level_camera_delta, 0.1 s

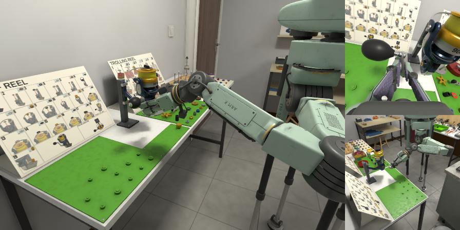R -94 275 694, -75 46 47, 41 -23 88, 9. Base. Camera 431, 0 41 91, 100 -1 0

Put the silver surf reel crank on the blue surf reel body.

R473497517502501506491 B500500500
